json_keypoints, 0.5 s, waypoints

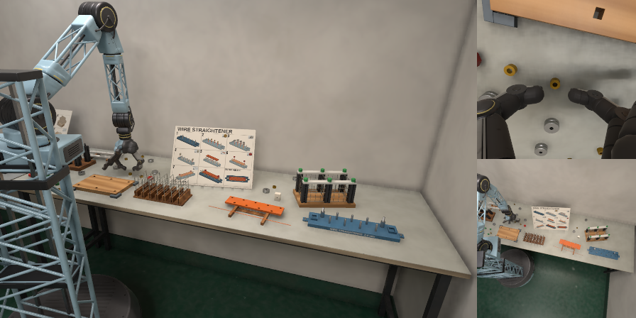R 463 -186 29, 1 0 -100, 17 99 0, 35, tips 0 -30 158, 30 125 157, 0 27 160, -30 125 157. Base. Camera -978 -725 653, 93 -3 -36, -2 -100 2
{"arm": {"points": [462.2, -186.0, 149.1, 458.5, -213.0, 29.1, 467.8, -159.2, 29.1], "thumb": [0.0, -30.5, 158.3], "index": [30.3, 124.9, 156.6], "middle": [0.0, 27.4, 160.3], "ring": [-30.3, 124.9, 156.6]}, "base": [0.0, 0.0, 0.000]}

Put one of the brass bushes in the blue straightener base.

{"arm": {"points": [458.5, -185.6, 134.3, 455.8, -207.5, 14.4, 463.2, -164.4, 14.3], "thumb": [0.0, -25.5, 158.4], "middle": [0.0, 21.2, 160.2]}}
